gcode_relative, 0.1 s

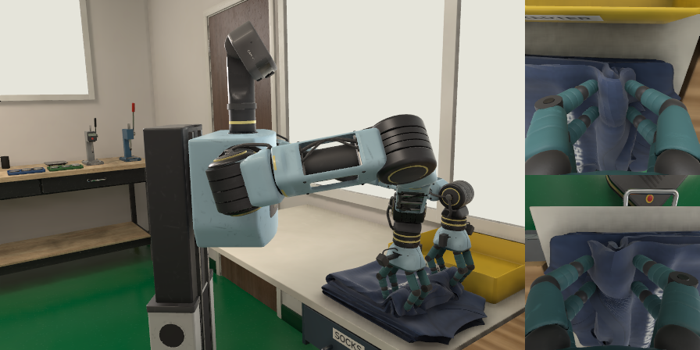R 418 6 79, -3 4 -100, -62 78 5, 44, tips 18 -29 131, 19 31 132, -19 32 132, -19 -29 131. L 568 132 79, -3 3 -100, 62 -78 -5, 28, tips 19 22 131, 19 -23 132, -19 -24 131, -19 23 131. Base. Camera 176 -928 532, -8 98 -16, 100 8 -3

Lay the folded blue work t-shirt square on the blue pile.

T1 G91 G1 X-0.5 Y0.7 Z-0.6 A-0.6 B-0.1 C0.0 S33.9
T1 M100 (thumb) 0.0 1.5 0.0
T1 M100 (index) 0.0 -1.4 0.0
T1 M100 (middle) 0.0 -2.4 0.0
T1 M100 (ring) 0.0 1.3 0.0
T2 G91 G1 X-0.1 Y0.5 Z-1.3 A0.0 B-0.7 C0.0 S17.9
T2 M100 (thumb) 0.0 -1.7 0.0
T2 M100 (index) 0.0 1.6 0.0
T2 M100 (middle) 0.0 1.4 0.0
T2 M100 (ring) 0.0 -1.6 0.0
